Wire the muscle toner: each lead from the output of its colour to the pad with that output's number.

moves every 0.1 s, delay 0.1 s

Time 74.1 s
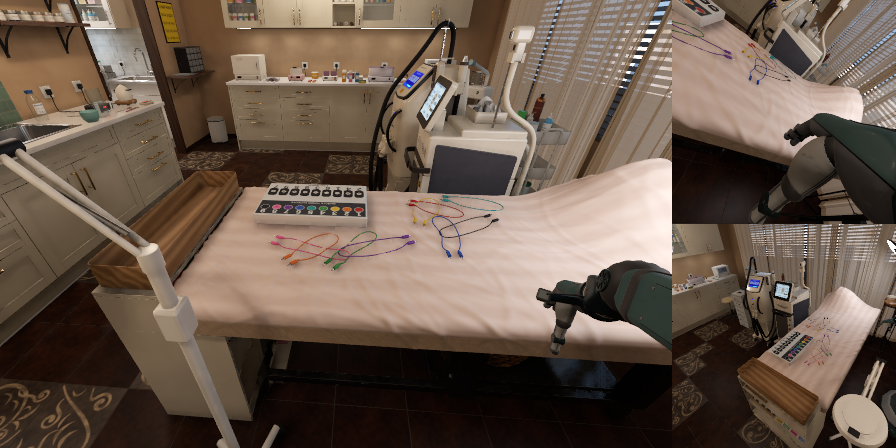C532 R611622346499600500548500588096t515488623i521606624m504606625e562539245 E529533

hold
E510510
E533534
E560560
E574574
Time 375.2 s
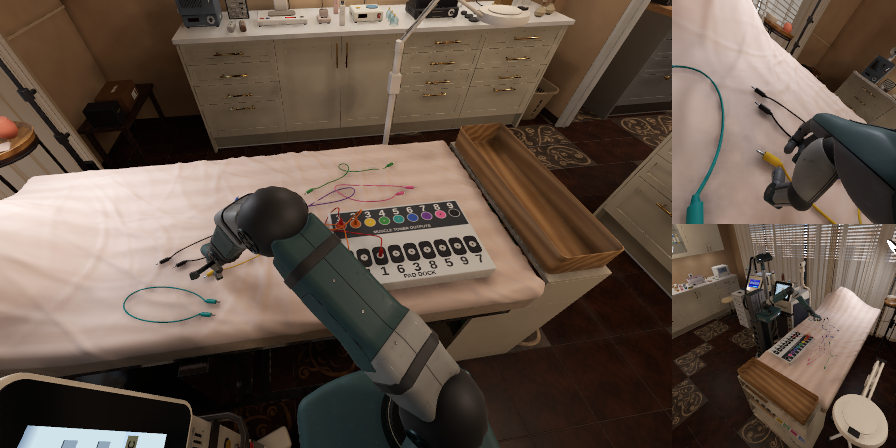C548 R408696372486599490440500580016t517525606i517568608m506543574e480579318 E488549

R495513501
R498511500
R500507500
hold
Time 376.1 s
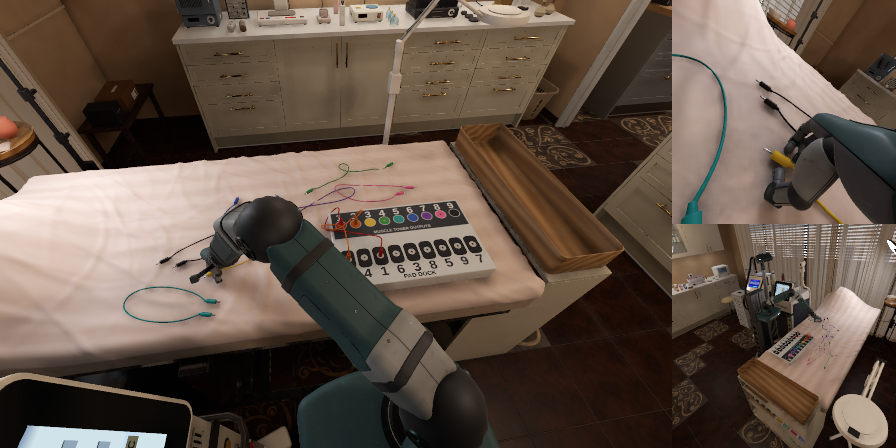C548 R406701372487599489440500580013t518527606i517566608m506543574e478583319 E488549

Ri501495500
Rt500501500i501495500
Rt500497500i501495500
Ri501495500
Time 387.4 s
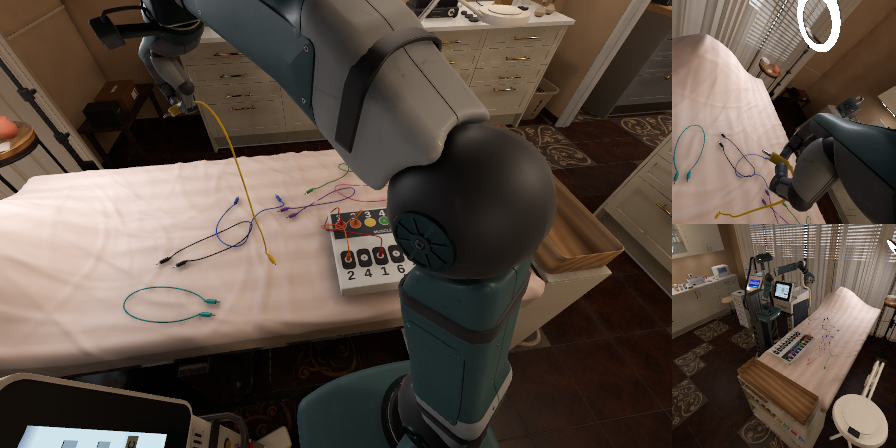C548 R441560362500600499430500571000t517534607i519554609m506545563e523534284 E488549

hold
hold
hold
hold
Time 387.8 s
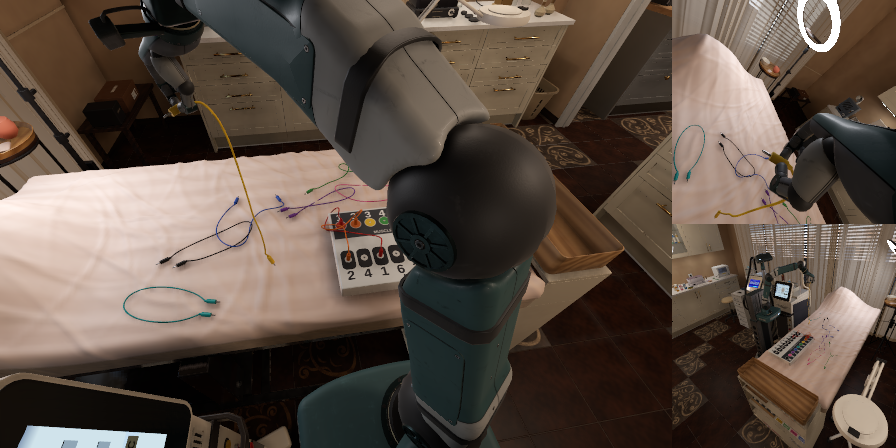C548 R441560362500600499430500571000t517534607i519554609m506545563e523534284 E488549

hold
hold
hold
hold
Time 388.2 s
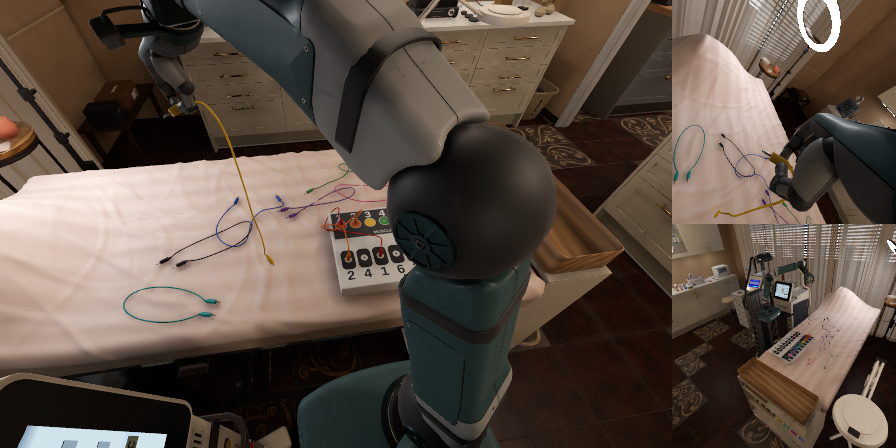C548 R441560362500600499430500571000t517534607i519554609m506545563e523534284 E488549

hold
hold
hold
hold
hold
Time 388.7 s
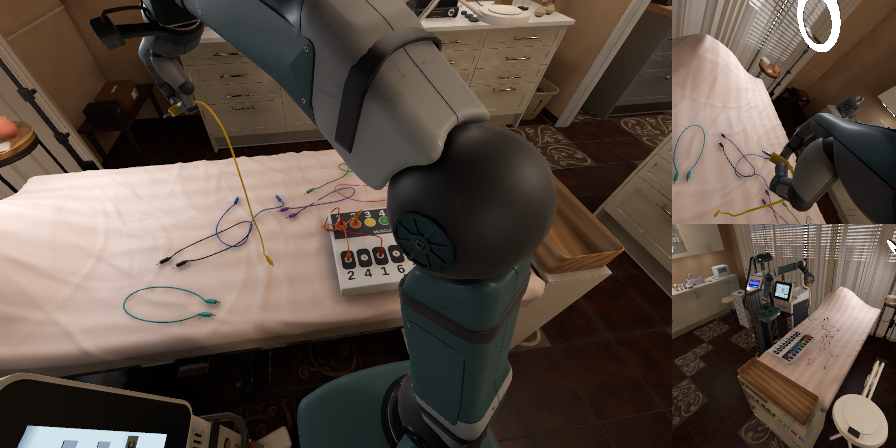C548 R441560362500600499430500571000t517534607i519554609m506545563e523534284 E488549

Rt502520488i506476478
hold
hold
hold
hold
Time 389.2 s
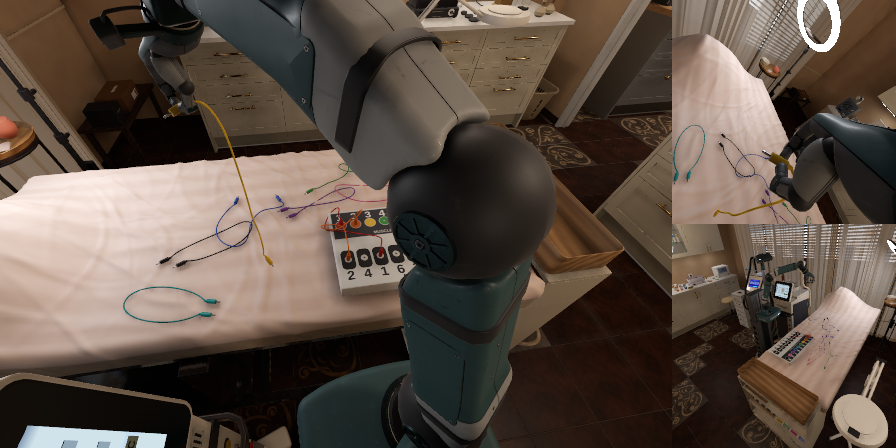C548 R441560362500600499430500571000t517534607i519554609m506545563e523534284 E488549

hold
R504507502501499499500
R509515506503498498500
R516520511504497497500
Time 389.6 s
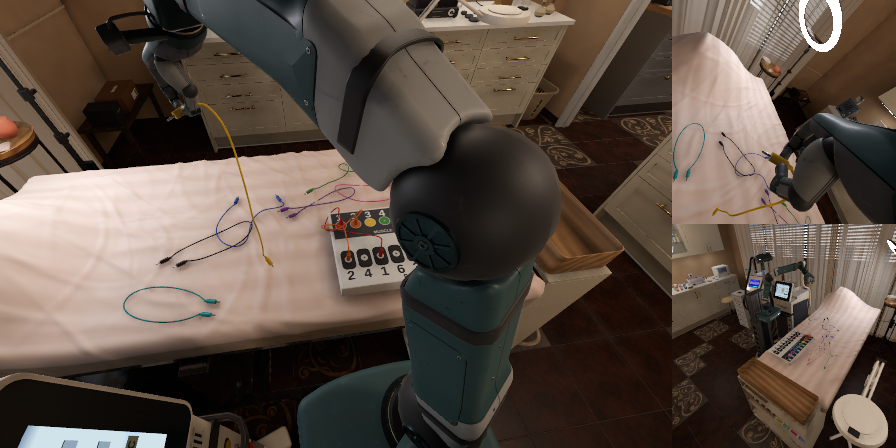C548 R442562363501600501429500571000t516534607i519554609m506545563e524534284 E488549

R523522515505497496500
R530525519505498495500
R534527522506498495500
R536529523506498494500
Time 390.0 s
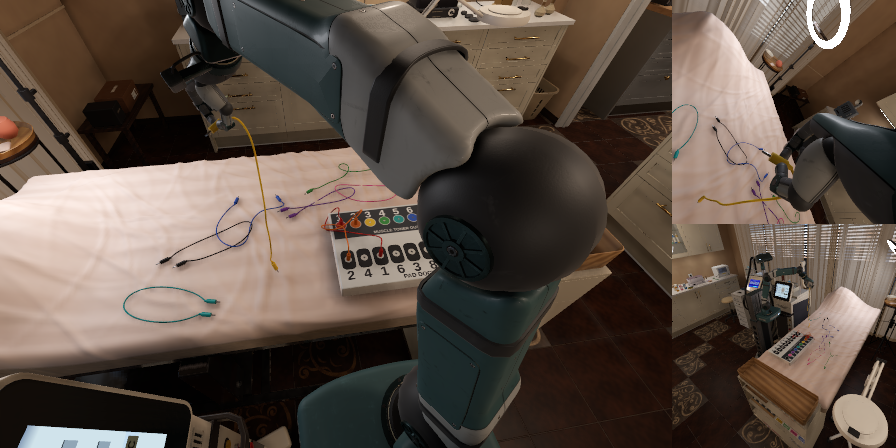C548 R454574371508599509426500567000t516534607i519554609m506545563e529533281 E488549

R537530524506498494500
R536531523507498494500
R535533522507497494500
R532536521507497494500
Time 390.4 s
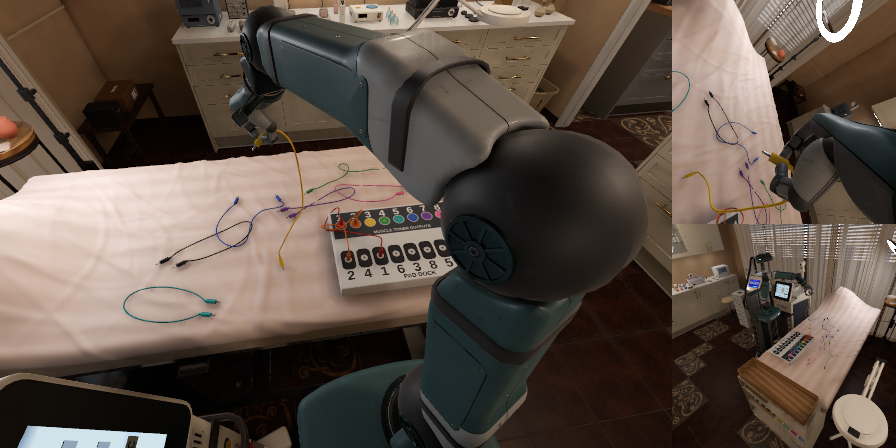C548 R468586380515597518424500565000t516534607i519554609m506545563e531532280 E488549

R530539520507497494500
R529541518507497494500
R528541517507498495500
R527542517507498495500
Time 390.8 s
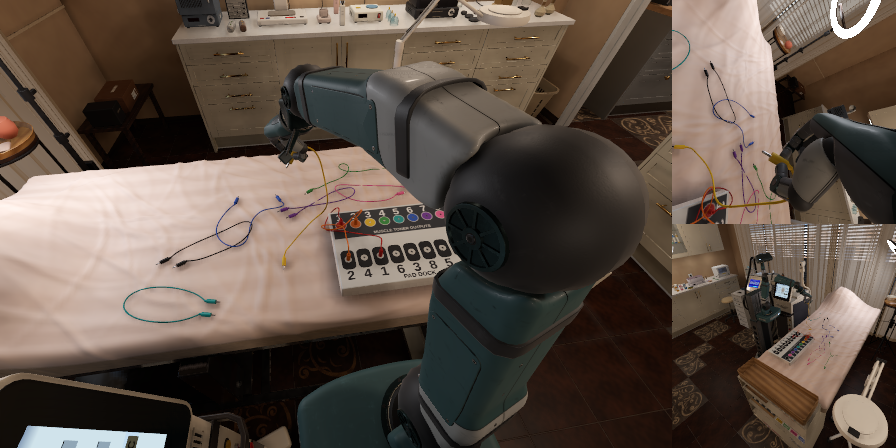C548 R480603388522593528421500562000t516534607i519554609m506545563e532533281 E488549

R526543517507498494500
R526543517507498495500
R527541518506499495500
R528539520506500495500
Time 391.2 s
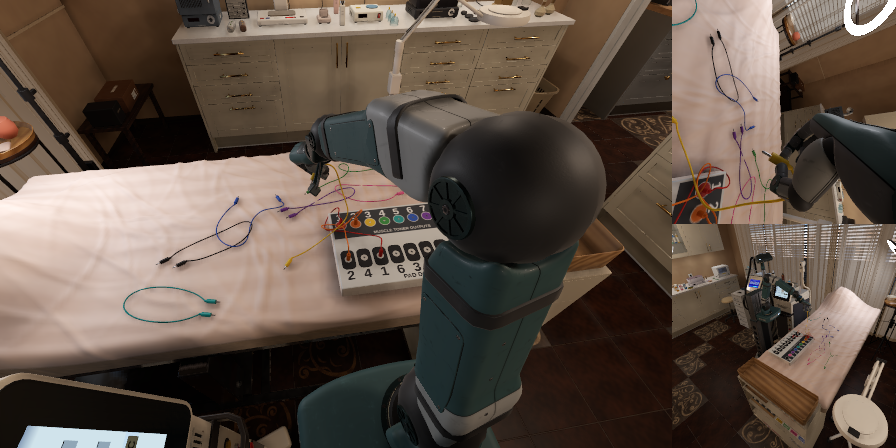C548 R491621396528588538420500560000t516534607i519554609m506545563e531534287 E488549

R529538523506501495500
R531535524506502496500
R532533525506503496500
R532531527505503496500
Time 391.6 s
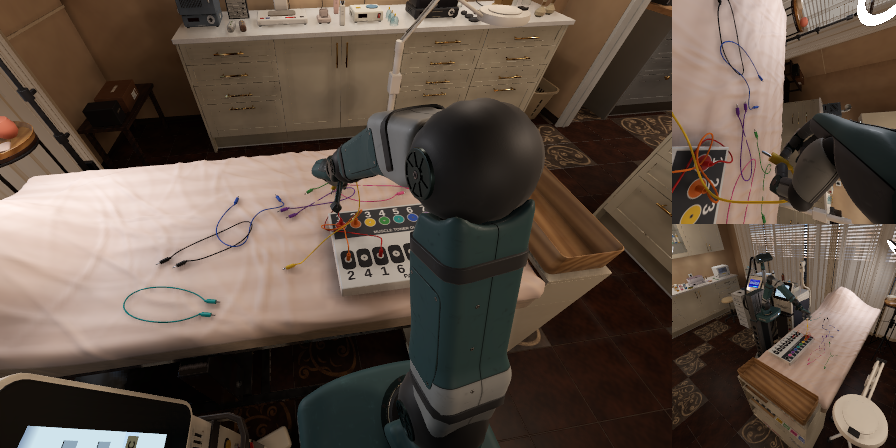C548 R506639407535582545421500561000t516534607i519554609m506545563e530539302 E488549

R533530528505503496500
R533530528505503496500
R533529528505503496500
R534531526505503496500
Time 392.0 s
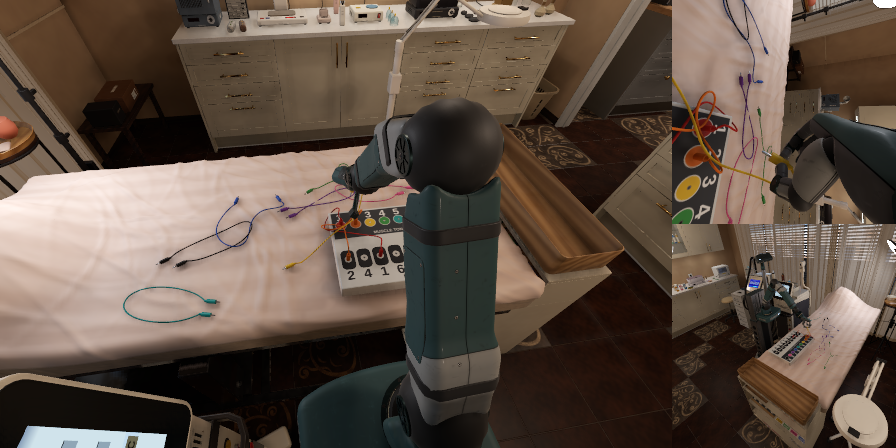C548 R518650418541577548424500565000t516534607i519554609m506545563e530544313 E488549

R534532521506503495500
R530533508507501495500
R525533493507500494500
R517528480505499495500
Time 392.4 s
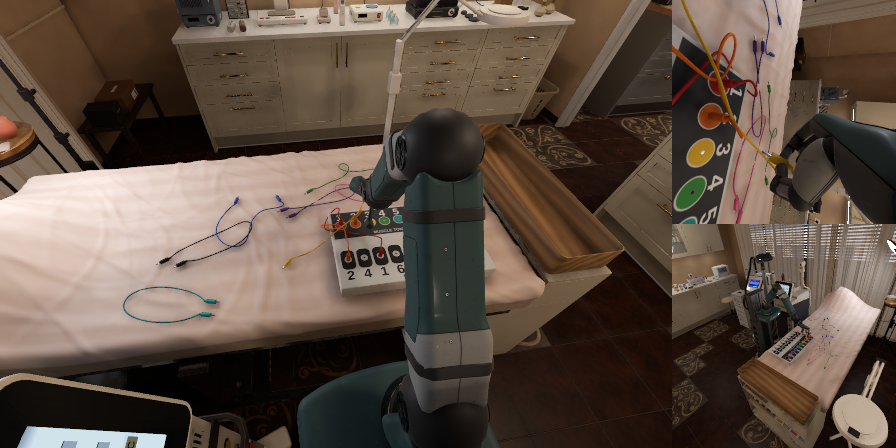C548 R532666424549568555425500567000t516534607i519554609m506545563e534555327 E488549

R509522476504499497500
R504519483503499498500
R501517492
R501511498
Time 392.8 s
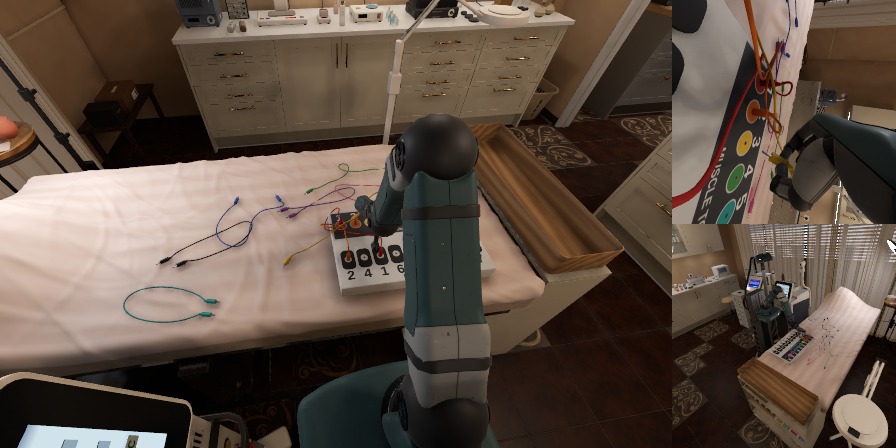C548 R535674417550564558425500566000t516534607i519554609m506545563e535557330 E488549

Rt503520488i506476477
hold
hold
R498506503
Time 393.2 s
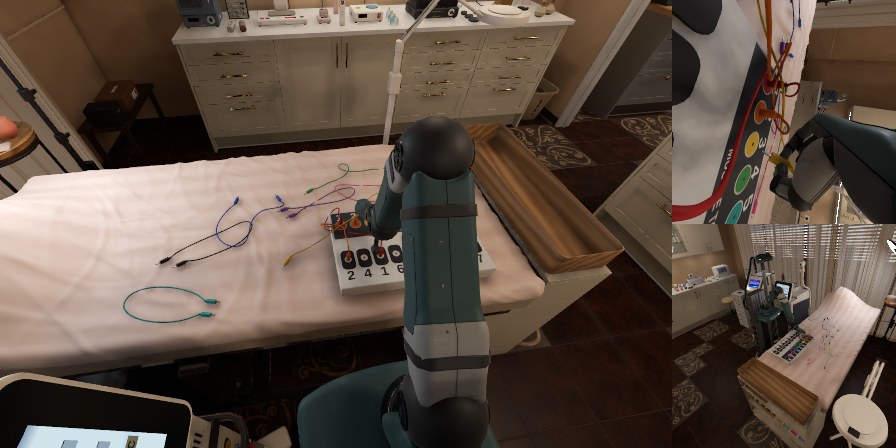C548 R535675417550564558425500566000t517534607i519554609m506545563e534559331 E488549

R497512505
R498513507
R499511507t504523485i506476481
R499508506
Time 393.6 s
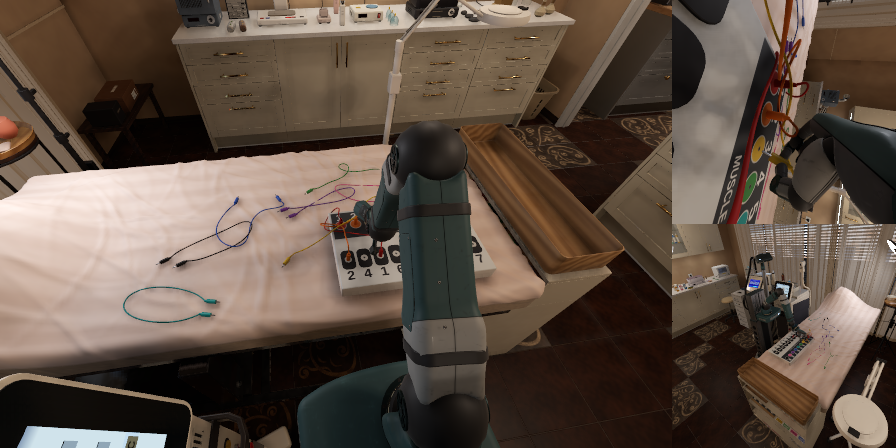C548 R534680419550564558424500565000t517534607i519554609m506545563e534562334 E488549

R499505505
R500502503
hold
hold
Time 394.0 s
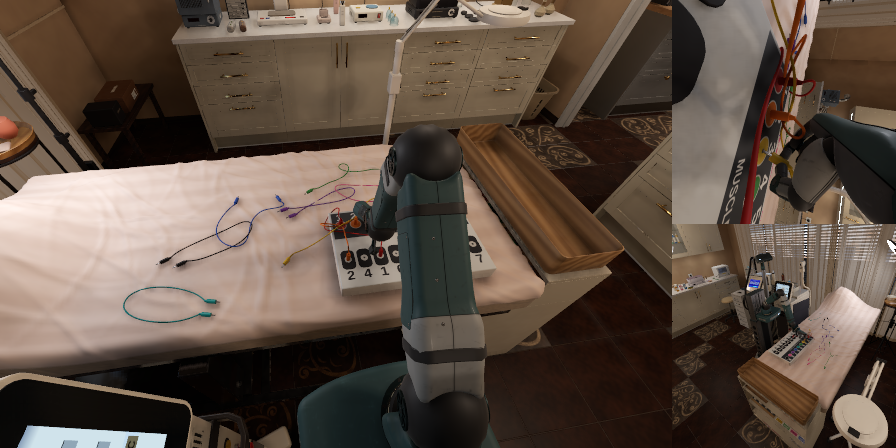C548 R534681421550564558424500565000t517534607i519554609m506545563e534565336 E488549

hold
hold
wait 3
R500502501
R500504501499500499500t503520487i505479483m500501499
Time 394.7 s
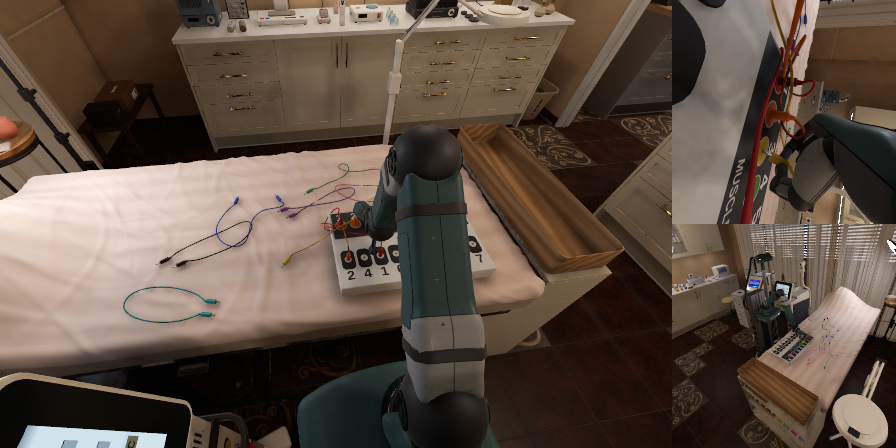C548 R534682421550564558424500565000t517534607i519554609m506545563e534565336 E488549

R499503499499499499500t503516491i504482487
R497500496t502512493i503485490
R496499494t502509495i502487492
R496499493500499500500t502508495i502489493
